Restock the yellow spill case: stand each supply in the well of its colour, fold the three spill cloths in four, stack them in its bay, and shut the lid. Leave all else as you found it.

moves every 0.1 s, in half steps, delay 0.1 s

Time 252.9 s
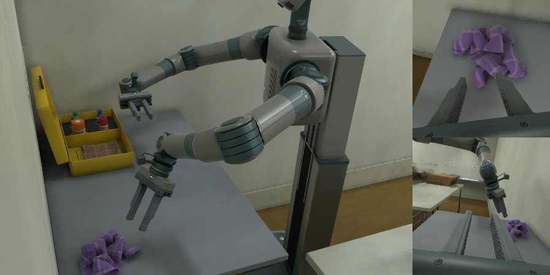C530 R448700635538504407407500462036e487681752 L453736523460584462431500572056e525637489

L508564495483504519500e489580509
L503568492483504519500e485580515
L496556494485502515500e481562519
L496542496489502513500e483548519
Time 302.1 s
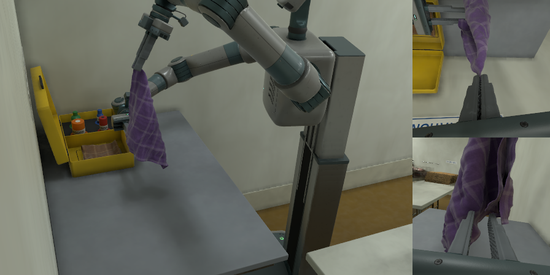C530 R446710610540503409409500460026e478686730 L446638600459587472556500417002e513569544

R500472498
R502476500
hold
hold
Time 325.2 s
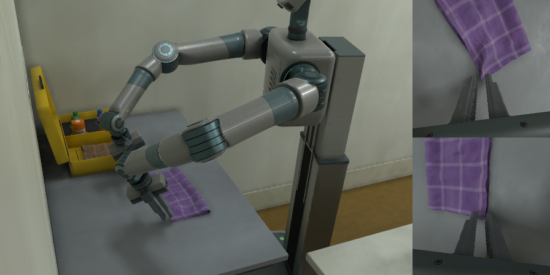C530 R446756623535592515415538465016e465651674 L474755559541590517591458504016e504647507

R492468499490500525500 L494466500490500527500e522464478
R498456500490500523500 L500460502490500527500e530474468
R502450502490500523500e495442546 L502456502488500527500e530476470
R504448500490500521500e497454548 L502454502488500527500e524470478
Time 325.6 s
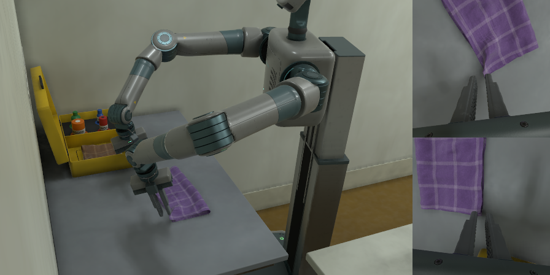C530 R444752623522597510410524463016e464641681 L473751558526596511596473506016e508640502

R504458502491500517500 L502462502490500523500
R502464502493500514500 L502468502493500518500
R502478502
L502490502498500506500
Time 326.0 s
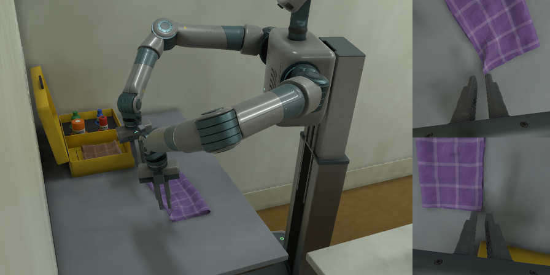C530 R444745623511599505408512462016e463633688 L473744558512599505599487507016e512635499

hold
hold
hold
hold
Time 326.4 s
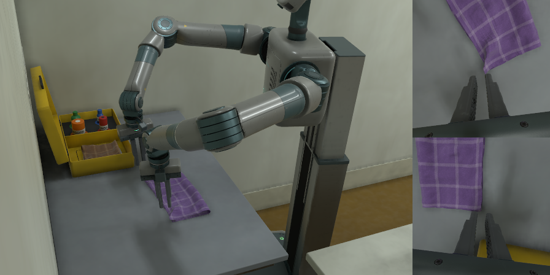C530 R444744622509599504408510462016e463632688 L473743558510599504599490507016e513634498

hold
hold
R500498502
hold
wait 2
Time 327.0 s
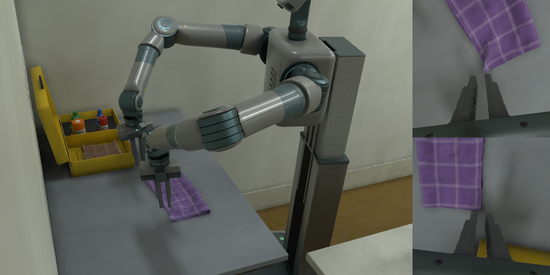C530 R444744622509599504408510462016e463632688 L473743558510599504599490507016e513634498

R502498502500500500540 L502496500500516500540
L500494496500534502500
L500492494502556504500
R504498502498502500500 L500490494502570506500
R510498503498510502500 L501488492502578506500e502492498
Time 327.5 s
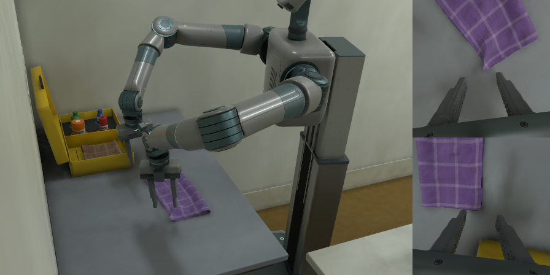C530 R444744622509599504408510462056e463632688 L473743558510600503599491492056e513634498

R518496505498518504500 L499488492502580506500e502490498
R525496510496528504500 L499488492502580506500e500490502
R533496512496536504500 L500488494502580506500e502492500
R537496513494540504500 L498488494502580506500
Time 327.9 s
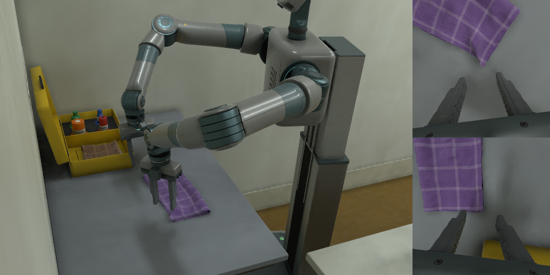C530 R446743623508600502405509469056e463630690 L472741556507600501586494449056e514632498

R539494513496542504500e500490528 L498486494502580506500
R537494513494542506500e499498538 L498488494502580506500e515518485
R537494513494542506500e499500536 L500490494502580506500
R539496513494542506500e502492532 L500492496502580506500
